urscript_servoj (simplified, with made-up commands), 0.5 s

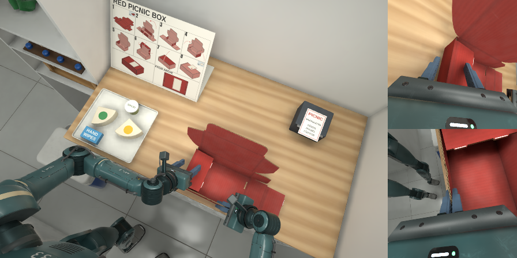R joints 46 30 -50 76 88 -85 -81, 477 -111 38, -21 57 -79, 93 37 2, 3. L joints 33 20 -60 111 -3 -88 92, 491 60 73, 72 3 -69, 36 -86 35, 58. Torso joints 488. Base. Camera 376 -84 967, 23 25 -94, 73 -68 0
right: servoj([0.8000, 0.5319, -0.8671, 1.3324, 1.5319, -1.4899, -1.4214])
right: rq_move(249)
left: servoj([0.5743, 0.3494, -1.0476, 1.9370, -0.0472, -1.5442, 1.6129])
left: rq_move(120)
set_torso([0.488])
set_base([0.000, 0.000, 0.0000])

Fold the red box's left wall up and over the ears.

right: servoj([0.8020, 0.5240, -0.8681, 1.3152, 1.5429, -1.5023, -1.4389])
right: rq_move(255)
left: servoj([0.6253, 0.2659, -1.0983, 1.8128, -0.0408, -1.6627, 1.5253])
left: rq_move(175)
